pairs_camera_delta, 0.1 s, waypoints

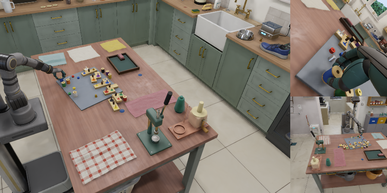R -645 -141 1712, 6 71 70, 80 -46 39, 21, tips 13 22 104, 20 56 105, 5 56 105. Base. Camera 1084, 4 -76 -65

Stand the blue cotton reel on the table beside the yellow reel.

position x=+66 y=-36 z=-20 rotation rx=+0.0 ry=+0.3 rz=+0.1 grip=-15 thumb thumb_x=+1 thumb_y=+10 thumb_z=-2 index index_x=-1 index_y=-5 index_z=-1 middle middle_x=+0 middle_y=-4 middle_z=-1 | base forward=+1 left=+0 turn_left=+0.0
